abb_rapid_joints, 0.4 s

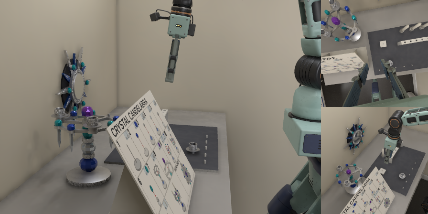R joints -26 9 -21 103 3 61 -2, 488 57 1107, 14 1 -99, 11 -99 0, 45. Torso joints 353. Base. Camera 338 1184 1268, 15 -96 -23, -99 -16 2
MoveAbsJ [-26.0,8.6,-20.6,103.3,3.2,60.7,-2.0], vmax, fine, tool0;
g_MoveTo 45.4;
Set_torso [353.1];
Set_base [0.0,0.0,0.0];

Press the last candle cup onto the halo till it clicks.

MoveAbsJ [-22.5,8.6,-22.4,115.8,4.0,49.8,-3.0], vmax, fine, tool0;
Set_base [0.0,0.1,0.0];
